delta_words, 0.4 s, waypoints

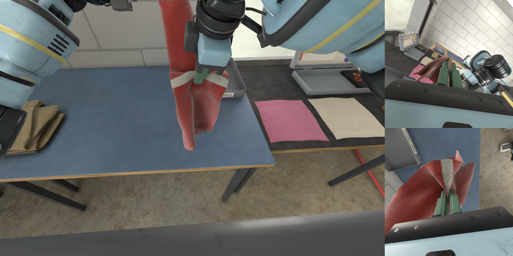R 15 207 316, -17 94 30, 3 30 -95, 7. L -57 66 432, 100 0 5, 5 -33 -94, 5. Base. Head -4 52. Camera 1326, 0 79 62, 100 0 0

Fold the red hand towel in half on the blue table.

R right 0 tipaway 0 close 3 L up 9 near 8 tipaway 5 close 5 B500500500 E500499
